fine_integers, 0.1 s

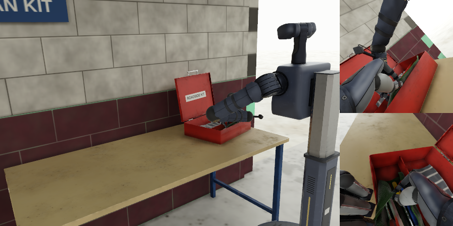R 574 -16 82, -45 2 -89, 45 87 -21, 0, tips 15 39 125, 16 53 126, 6 45 63, -10 43 56, -22 42 51. L 516 -72 129, 59 -27 -76, -63 44 -64, 0, tips 17 -37 126, 17 -51 126, 6 -45 62, -10 -43 56, -22 -42 51. Base. Camera -775 1375 697, 80 -54 -25, -56 -82 -4
57405,-1567,8153,-6986,-25918,1336,0,1493,3890,12506,1636,5304,12596,628,4484,6280,-999,4269,5572,-2190,4162,5067,51594,-7187,12930,-12566,22950,-7718,0,1722,-3715,12560,1658,-5136,12560,648,-4526,6250,-988,-4270,5599,-2200,-4166,5094,0,0,0

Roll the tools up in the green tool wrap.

57059,-839,8842,-5689,-26120,1051,50,1673,5708,11820,1924,3627,11917,628,4461,6251,-1013,4292,5547,-2153,4162,5062,51574,-7172,12935,-13217,22048,-7348,19,1705,-6083,11589,2109,-2895,11547,650,-4497,6308,-1001,-4257,5616,-2165,-4167,5089,-1,0,-2
